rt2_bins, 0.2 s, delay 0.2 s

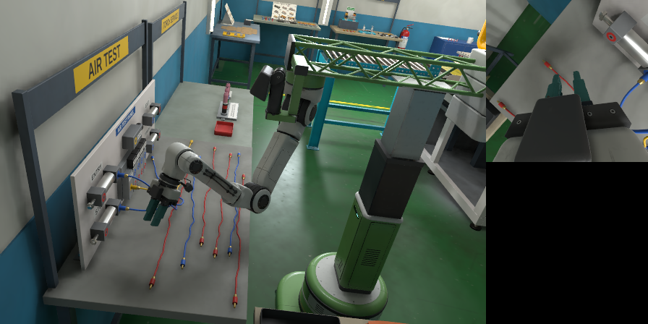R 783 388 177, 30 40 -87, 80 -60 0, 26. Base. Camera 545 1331 953, -2 -87 -49, -99 -4 12

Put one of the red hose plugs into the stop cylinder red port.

0 119 147 108 129 128 158 185 128 128 128
